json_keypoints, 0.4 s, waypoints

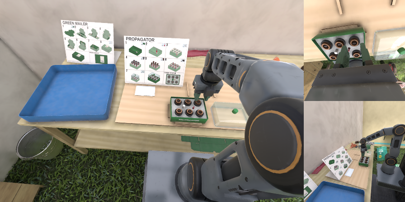R 379 -28 103, 0 0 -100, 3 -100 0, 32. Base. Camera 13 171 553, 59 3 -81, 6 -100 0
{"arm": {"points": [379.2, -27.3, 222.9, 378.6, -1.9, 102.7, 380.4, -53.8, 103.0]}, "base": [0.0, 0.0, 0.000]}

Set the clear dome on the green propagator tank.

{"arm": {"points": [379.4, -27.3, 230.9, 378.6, -3.4, 110.7, 380.3, -52.3, 111.0]}}
